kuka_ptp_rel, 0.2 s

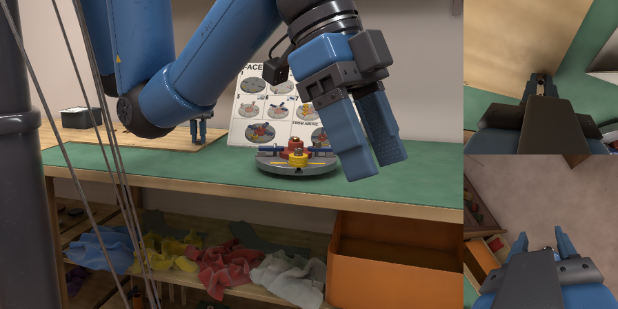R joints 72 -4 136 0 -104 0, 195 -574 226, 14 -43 -89, -95 -31 0, 57. L joints 26 6 90 0 -97 25, 439 387 27, 0 0 -100, 78 -63 0, 18. Torso joints 801. Base. Camera -117 -852 337, 46 85 -26, 88 -48 -1

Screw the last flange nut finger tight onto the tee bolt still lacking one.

L: PTP_REL {A1 -0.07, A2 0.03, A3 0.65, A4 0.00, A5 -0.67, A6 0.07}
L: GRIP(0.0)
